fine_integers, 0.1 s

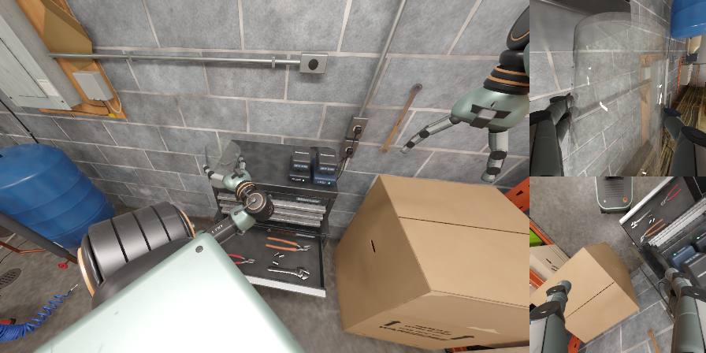R 623 11 1341, 0 0 -100, 0 100 0, 126, tips 0 -75 146, 12 74 147, -12 74 147. L 346 525 1188, 14 99 1, -98 14 15, 106, tips 0 60 146, 12 -62 147, -12 -63 148. Camera 111 62 1583, 51 53 -68, 72 -69 0
62315,1079,134071,-3,-31394,34,12610,0,-7487,14559,1152,7361,14675,-1151,7361,14675,34611,52524,118833,-10179,13679,12187,10579,0,6030,14624,1152,-6193,14699,-1151,-6326,14789

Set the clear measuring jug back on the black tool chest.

62319,1089,134076,-1,-31388,28,12610,0,-7487,14560,1151,7360,14675,-1152,7360,14675,38742,55842,118951,-10858,13676,11168,9086,0,4119,14793,1152,-4219,14895,-1151,-5111,14997
